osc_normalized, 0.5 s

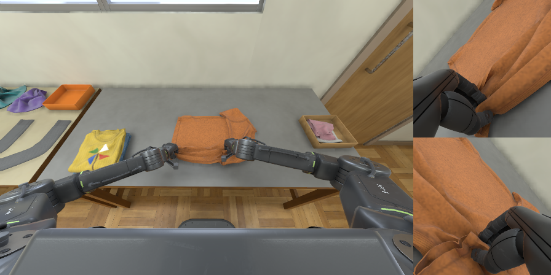R 461 -104 806, 0 0 -100, 97 25 0, 0, tips 14 36 103, 17 49 105, 3 48 105, -10 43 102, -23 44 92. L 447 157 793, 7 -1 -100, -98 21 -7, 0, tips 14 -36 103, 18 -49 106, 3 -48 105, -11 -43 103, -23 -44 92. Base. Head 0 54. Camera 125 0 1402, 58 0 -81, 0 -100 0

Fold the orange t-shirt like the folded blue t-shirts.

[0.003, -0.001, 0.001, 0.002, -0.001, -0.005, 0.64, -0.010, -0.117, 0.035, 0.005, 0.075, 0.018, 0.001, 0.054, 0.014, 0.000, 0.062, 0.000, -0.003, 0.059, 0.000, 0.000, 0.000, 0.000, 0.000, 0.000, 0.000, 0.99, 0.000, 0.000, 0.000, 0.000, 0.000, 0.000, 0.000, 0.000, 0.000, 0.000, 0.000, 0.000, 0.000, 0.000, 0.000, 0.000, 0.000, 0.000, 0.000, 0.000]
